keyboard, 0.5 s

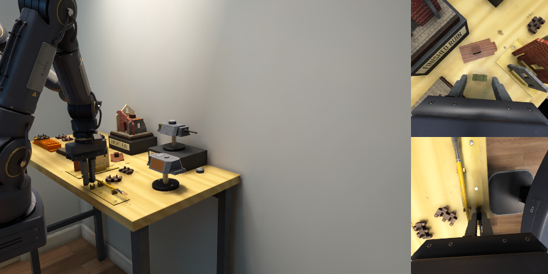R -361 356 894, 0 100 -1, -68 0 -73, 10. L -454 326 1207, 38 93 -3, -6 0 -100, 57. Base. Camera 389, 0 24 97, 100 -1 0

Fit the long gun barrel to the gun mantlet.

R> d67 r35 w37 x10
